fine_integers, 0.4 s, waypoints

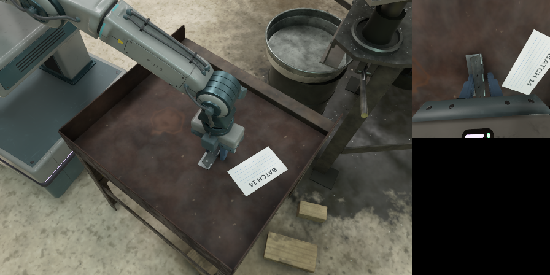R 1 716 14, 0 2 -100, 1 100 2, 28. Camera 362 884 747, -45 -25 -86, -50 87 1
133,71562,1401,-84,-31404,-354,2763

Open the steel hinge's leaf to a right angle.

92,69154,838,-201,-31423,910,1519
